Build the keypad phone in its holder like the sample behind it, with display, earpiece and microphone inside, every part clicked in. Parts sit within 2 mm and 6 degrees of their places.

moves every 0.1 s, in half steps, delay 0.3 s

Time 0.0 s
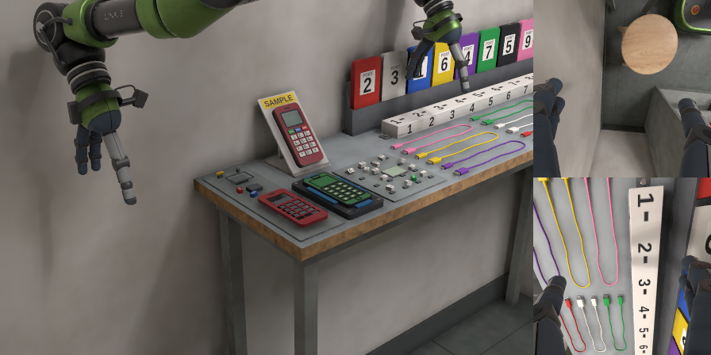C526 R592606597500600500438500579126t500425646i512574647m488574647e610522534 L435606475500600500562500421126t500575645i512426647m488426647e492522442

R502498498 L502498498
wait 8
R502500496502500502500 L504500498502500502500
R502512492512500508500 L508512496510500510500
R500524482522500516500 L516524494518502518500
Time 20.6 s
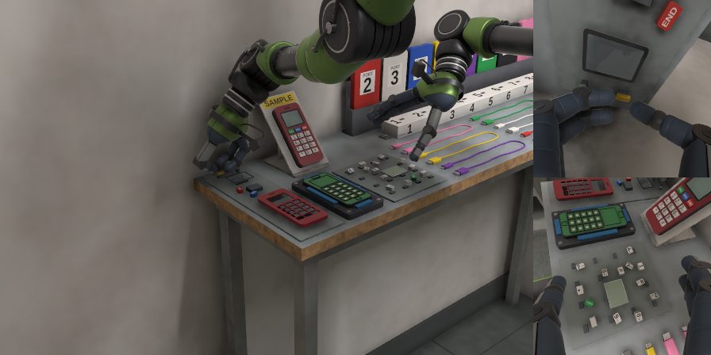C526 R559616539430569485463482591126t500425646i512574647m488574647e640557494 L471633539476594524433502426015t500516629i512485630m488484631e532546467

Lt500495500i500502500m500505500
Lt500501500i500499500m500505500
Lt500499500i500501500m500500499
Lt500498499i500502499m500500499
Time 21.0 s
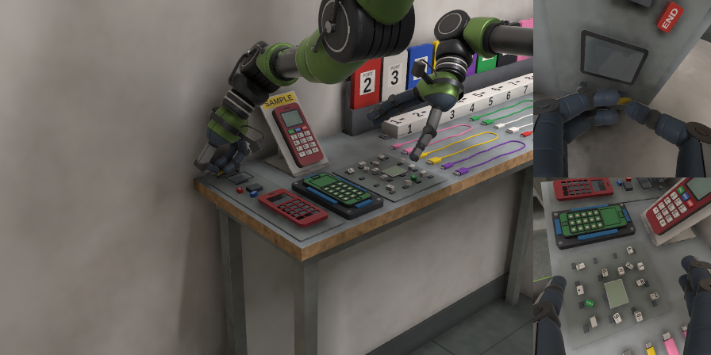C526 R559616539430569485463482591126t500425646i512574647m488574647e640557494 L471633538476594524433502426004t500511630i512490631m488490631e532546467

hold
hold
L502494498i500501500
L502490500
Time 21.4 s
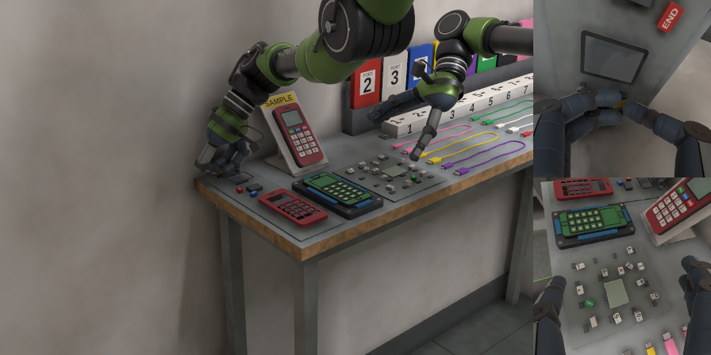C526 R559616539430569485463482591126t500425646i512574647m488574647e640557494 L471633538476594524433502426000t500508629i512491630m488493630e532546467

L504484498500496500500
L514484490504476502500
L526484482510450504500
L542486476514420504500
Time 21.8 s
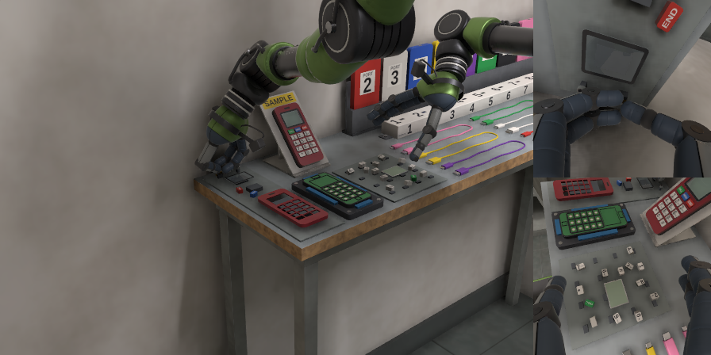C526 R559616539430569485463482591126t500425646i512574647m488574647e640557494 L472633538476594524433502426000t500507629i512492630m488493630e532547466

L552486474516400504500
L558486472516388500500
L560488472514386498500
L562488474512384494500
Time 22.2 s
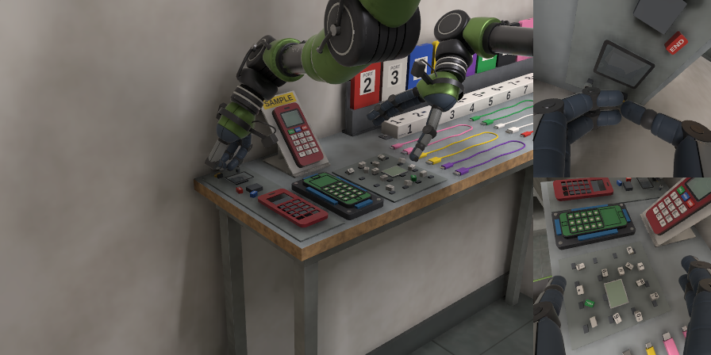C526 R559616539430569485463482591126t500425646i512574647m488574647e640557494 L476630536467592521461506408000t500507629i512493630m488493630e535547467

L562490476512384492500
L562490478510384490500
L562492478508384488500
L562492480506384486500
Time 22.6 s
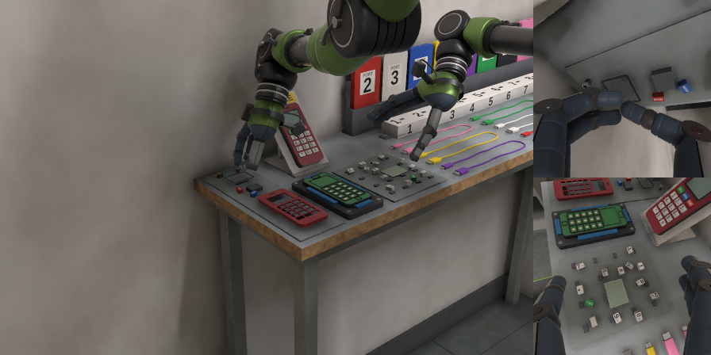C526 R559616539430569485463482591126t500425646i512574647m488574647e640557494 L485628531459591505519515403000t500507629i512493630m488493630e535545470

L562494482506384486500
L562494484504384486500
L562496484502384484500
L562498486498384484500
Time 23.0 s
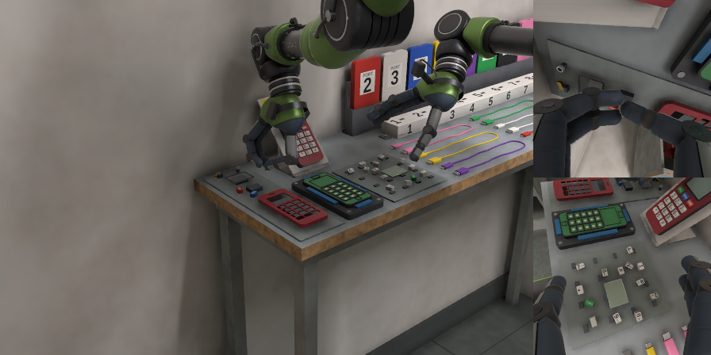C526 R559616539430569485463482591126t500425646i512574647m488574647e640557494 L496627527468593484578516439000t500507629i512493630m488493630e533544472

L562500488496384484500
L562502492494384484500
L560504498490388486500
L548506504490406488500
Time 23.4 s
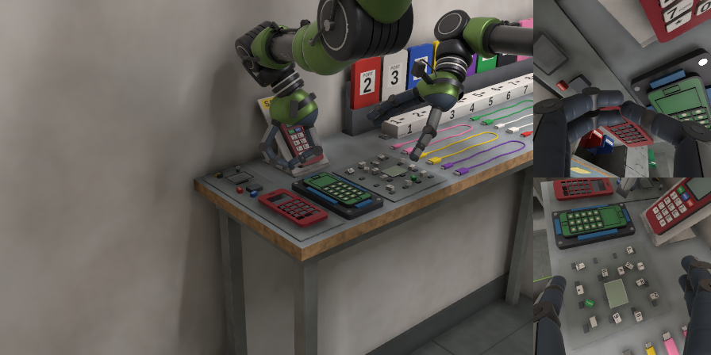C526 R559616539430569485463482591126t500425646i512574647m488574647e640557494 L509627525496595470599508513000t500507629i512493630m488493630e532547464

L532506510490432490500
L516506508494462494500
L506502504
hold
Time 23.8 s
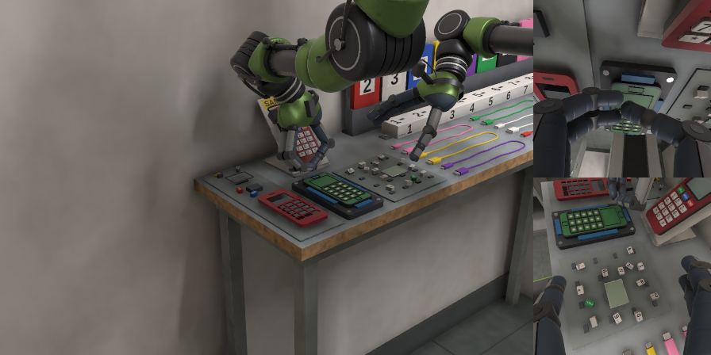C526 R559616539430569485463482591126t500425646i512574647m488574647e640557494 L518628525520593470576504564000t500507629i512493630m488493630e535551458

hold
L500498498500500500500
L500498496502504502500
L496492496516522510500t500502500i500498500m500498500
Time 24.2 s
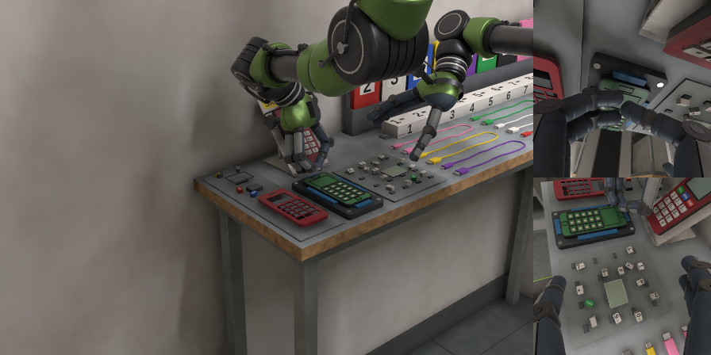C526 R559616539430569485463482591126t500425646i512574647m488574647e640557494 L520628526528592471565504576000t500507629i512493630m488493630e535551457

L492486496532546522500t500507501i500494501m500494501
L484480496540572532500t500509501i500492501m500492501
L478478496542590538500
L474480496536600542500t500504500i500496500m500496500
L470482496528602542500
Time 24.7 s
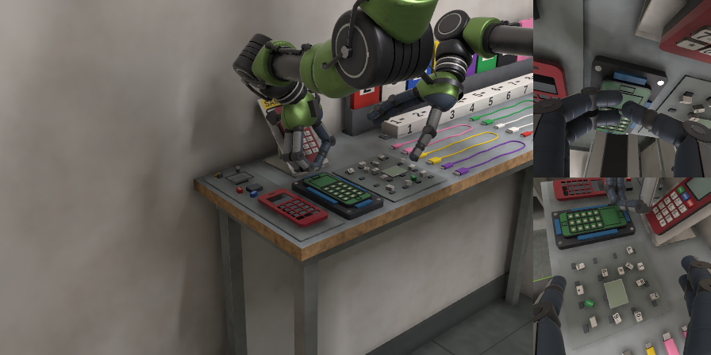C526 R559616539430569485463482591126t500425646i512574647m488574647e640557494 L519627526520595476573502569002t500510629i512491630m488491630e537552454

L468486496520602542500
L466488496516600542500
L466492496510600540500
L464492496502600538500
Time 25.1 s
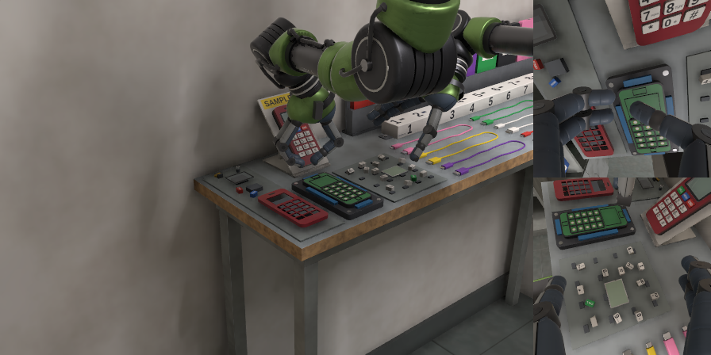C526 R559616539430569485463482591126t500425646i512574647m488574647e640557494 L513624526484599500598515513015t500517629i512484631m488484631e543555446

L462492498496600534500
L462494498490600532500
L462494498484600528500
L462496498478602526500
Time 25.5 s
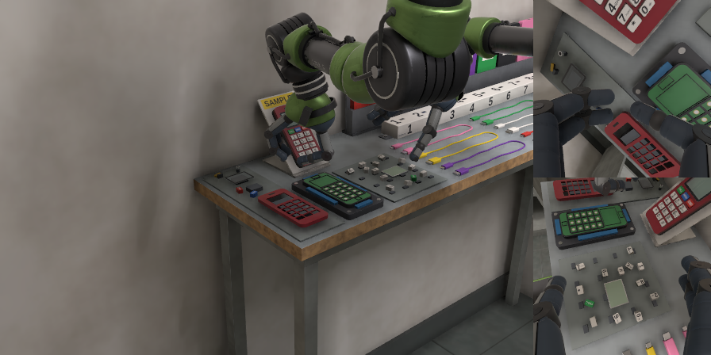C526 R559616539430569485463482591126t500425646i512574647m488574647e640557494 L506622525467592520582538457016t500517629i512484631m488484631e545556443

L460496500472602520500
L460498500468602516500
L458498500462602510500
L458500500458602504500
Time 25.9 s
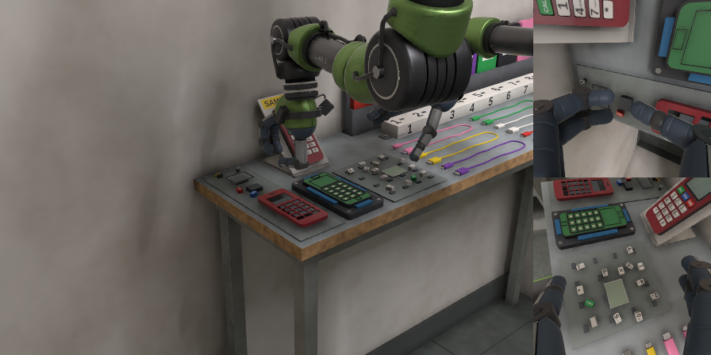C526 R559616539430569485463482591126t500425646i512574647m488574647e640557494 L500622526468589531542543420016t500517629i512484631m488484631e545556443

L458500502452604496500
L460502502448602490500
L466502502450584486500
L476500500458562486500
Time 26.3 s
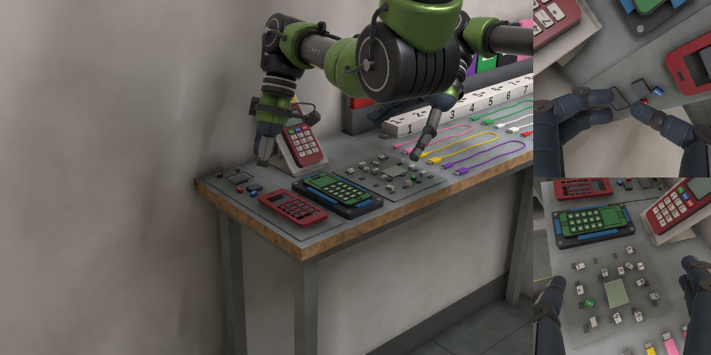C526 R559616539430569485463482591126t500425646i512574647m488574647e640557494 L493622526480594528483525405016t500517629i512484631m488484631e542554449

L488500500474534490500
hold
hold
hold
